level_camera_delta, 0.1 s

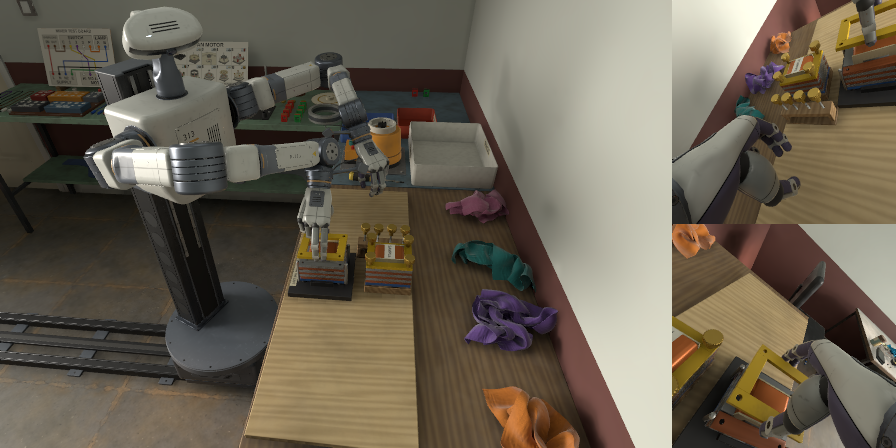R -41 659 783, 0 100 -2, -13 -2 -99, 88, tips 15 -3 125, 24 100 126, 7 100 125, -10 42 56, -22 42 51. L 88 664 1039, 0 100 0, -56 0 83, 36, tips 15 -21 124, 24 -72 125, 6 -73 125, -10 -40 66, -21 -39 59. Base. Camera 807, -1 61 79, 100 2 0

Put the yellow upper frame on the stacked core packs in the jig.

R500511515501498500485t501528501i499486502m500486500r499499501l500500500 L500500500500500500501t500500500i500500500m500500500l500500500 B500500500
